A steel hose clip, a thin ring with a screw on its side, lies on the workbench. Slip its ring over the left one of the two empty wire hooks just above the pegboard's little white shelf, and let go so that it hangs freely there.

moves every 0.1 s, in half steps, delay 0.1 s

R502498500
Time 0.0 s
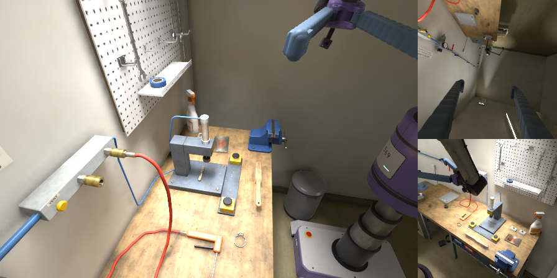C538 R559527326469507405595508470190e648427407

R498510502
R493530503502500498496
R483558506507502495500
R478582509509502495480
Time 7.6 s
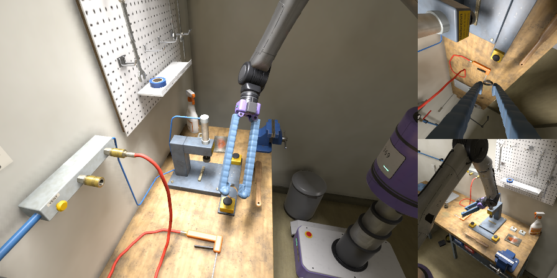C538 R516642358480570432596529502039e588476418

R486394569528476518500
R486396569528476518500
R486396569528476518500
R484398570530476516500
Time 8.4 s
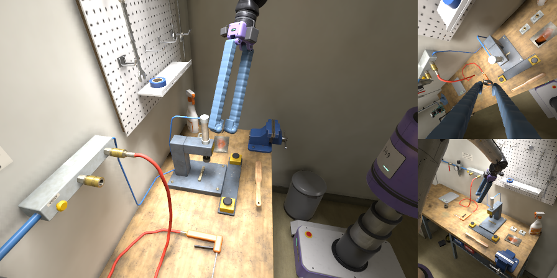C538 R508598390478589459575542551039e618444411

R459412575534476519500
R455414576534476519500
R452418578536474519500
R448422577536474517500
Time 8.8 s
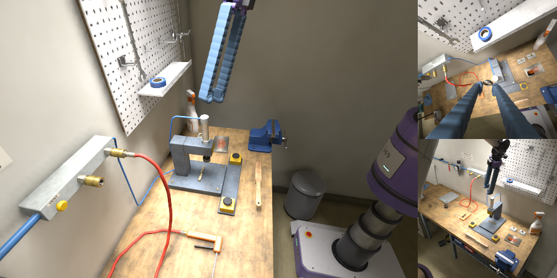C538 R498579407471593477557536574039e626438408

R446422579536476517500
R444424579536476517500
R446422577536476517500
R449426571536478515500
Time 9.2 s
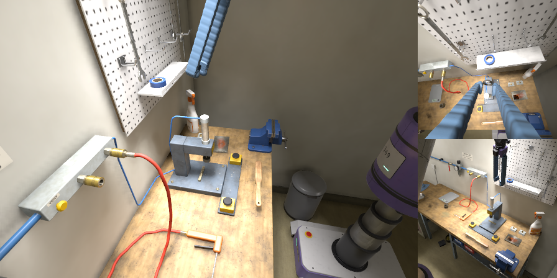C538 R486562425463593495537519591039e628437407

R455436562533482513500
R465450547525486510500
R475466533517490509500
R490482517509496505500
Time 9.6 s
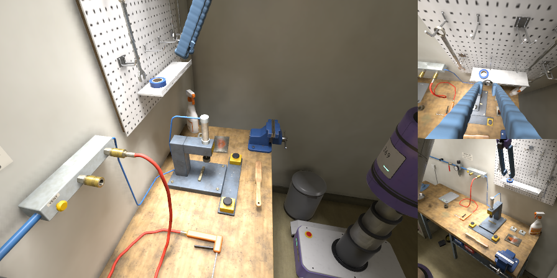C538 R477550438456589508523503597039e628437406

hold
hold
R502498500
hold
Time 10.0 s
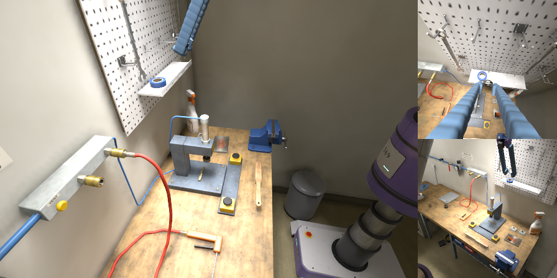C538 R476548439454588510522500598039e629436406

hold
R504498499
R504498499
hold
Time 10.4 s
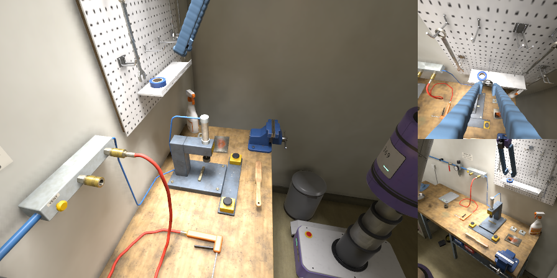C538 R476549439454588510522500598039e629436406

hold
R490502503
R477506505
R469506506
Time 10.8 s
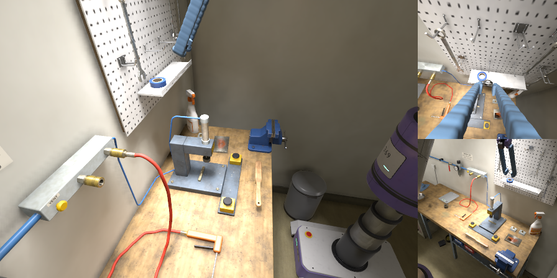C538 R474549439454588510522500598039e628437406

R467504507
R469500508
R469498508
R467500507
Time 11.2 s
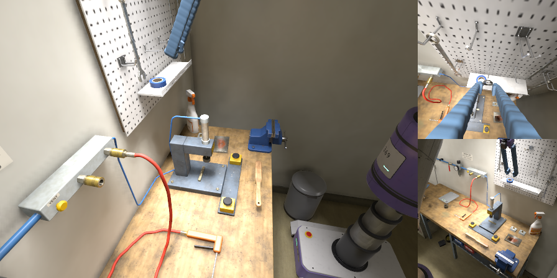C538 R467551441455589510522500598039e621442407

R467500507
R469502508
R469502508
R471508506
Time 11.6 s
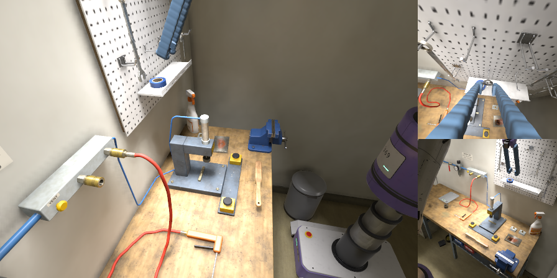C538 R459552443455589510522500598039e613447409

R477516505
R487518504
R498512502
R502504498
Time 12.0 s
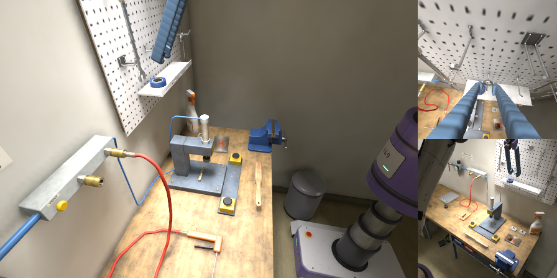C538 R454556444455589510522500598039e608452410

R502498498
hold
hold
hold
hold
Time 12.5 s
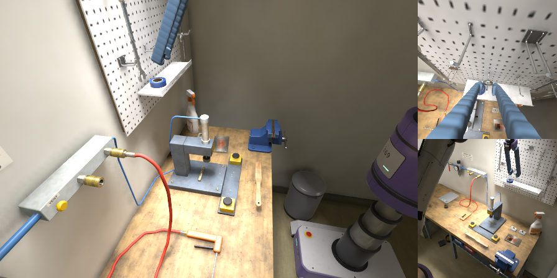C538 R454557444454588510522500598039e608452410

hold
R502494500
hold
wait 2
R504496499500500500527
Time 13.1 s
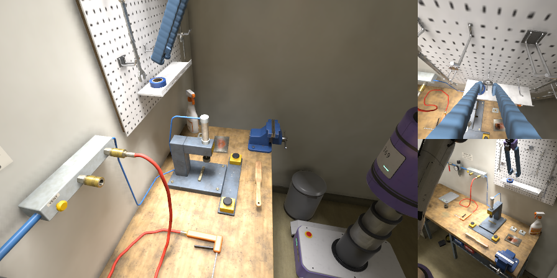C538 R454557444454588510522500598039e608452410

hold
hold
R502496500
R508492499
